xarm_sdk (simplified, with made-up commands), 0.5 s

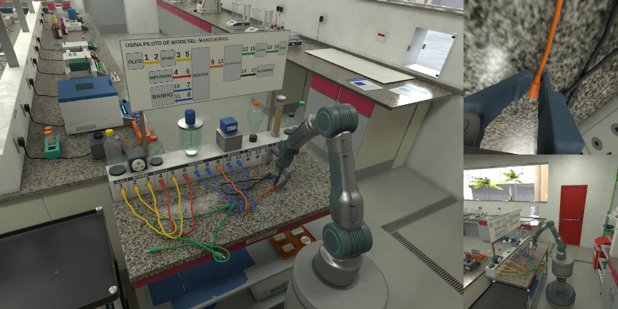R 546 -11 13, 18 2 -98, 90 39 18, 15. Base. Camera -477 642 962, 78 -30 -55, -34 -94 4
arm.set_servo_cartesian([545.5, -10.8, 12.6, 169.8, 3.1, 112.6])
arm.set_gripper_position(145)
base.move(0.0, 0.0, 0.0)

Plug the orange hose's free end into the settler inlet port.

arm.set_servo_cartesian([546.2, -10.0, 32.3, 169.8, 3.0, 113.1])
arm.set_gripper_position(4)
